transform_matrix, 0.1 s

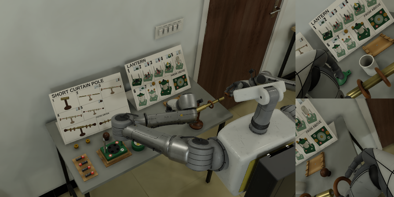R 569 -334 130, -9 90 -43, 84 -16 -52, 27, tips 15 20 123, 17 78 124, 7 48 68, -11 46 61. L 527 66 169, 0 0 -100, -99 -11 0, 24, tips 15 -23 123, 17 -79 124, 7 -47 81, -11 -43 72. Base. Camera -489 763 1441, 65 -34 -68, -45 -89 1
right matrix: 0.532 0.842 -0.092 0.569 0.406 -0.158 0.900 -0.334 0.743 -0.516 -0.426 0.130; gripper: 0.027; thumb: 0.015 0.020 0.123; index: 0.017 0.078 0.124; middle: 0.007 0.048 0.068; ring: -0.011 0.046 0.061
left matrix: 0.107 -0.994 0.003 0.527 -0.994 -0.107 0.001 0.066 -0.001 -0.003 -1.000 0.169; gripper: 0.024; thumb: 0.015 -0.023 0.123; index: 0.017 -0.079 0.124; middle: 0.007 -0.047 0.081; ring: -0.011 -0.043 0.072
base: 0.000 0.000 0.000

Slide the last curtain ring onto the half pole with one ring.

right matrix: 0.535 0.839 -0.094 0.568 0.404 -0.157 0.901 -0.321 0.742 -0.520 -0.423 0.128; gripper: 0.012; thumb: 0.015 0.030 0.121; index: 0.018 0.068 0.120
left matrix: 0.108 -0.994 0.004 0.527 -0.994 -0.108 0.000 0.066 0.000 -0.004 -1.000 0.169; ring: -0.011 -0.043 0.071
